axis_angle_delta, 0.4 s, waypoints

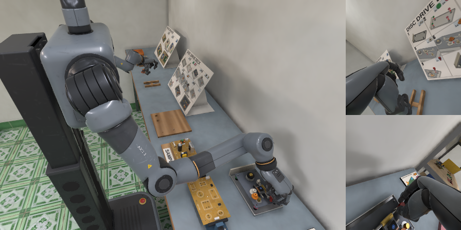R 595 -369 60, 1 0 -100, 39 -92 0, 8, tips 17 33 124, 24 57 125, 6 58 125, -13 41 57. L 360 620 150, 20 28 -94, -74 -59 -33, 20, tips 17 -21 108, 26 -71 109, 6 -44 74, -13 -40 66. Base. Camera 132 -642 714, 23 77 -60, 96 -29 0

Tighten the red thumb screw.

right position: 0.0 0.1 0.0; rotation: -0.09 0.23 -0.97 1.2; gripper: 1.4; thumb: 0.0 -0.3 0.0; index: 0.0 0.3 -0.1; middle: 0.0 0.3 -0.1; ring: 0.0 -0.1 0.1
left position: -0.1 0.0 0.1; gripper: 2.0; thumb: 0.0 0.0 0.0; middle: 0.0 0.0 0.0; ring: 0.0 0.0 0.0
base: 0.0 0.0 0.0
